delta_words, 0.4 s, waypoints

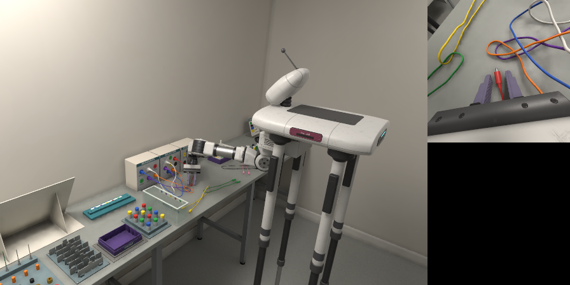R -92 950 1757, 1 75 -66, -100 0 -2, 29. Base. Camera 966, 2 35 94, 100 -6 0

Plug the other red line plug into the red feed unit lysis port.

R down 3 away 1 tipaway 0 close 29 B500500500
